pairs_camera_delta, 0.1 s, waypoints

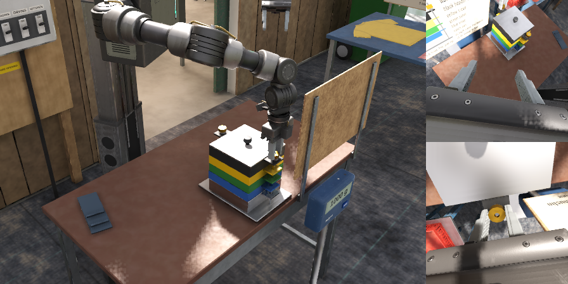R 199 36 1438, -1 83 55, 66 -41 63, 29. L 236 -437 1697, -6 98 -19, -100 -5 6, 71. Base. Camera 1049, 1 -83 -55

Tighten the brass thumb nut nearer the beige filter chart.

R: position x=+0 y=+0 z=+0 rotation rx=-0.1 ry=+9.8 rz=+6.5 grip=-5 | L: position x=+0 y=+0 z=+0 rotation rx=+0.1 ry=+0.1 rz=-0.1 | base forward=+0 left=+0 turn_left=+0.0
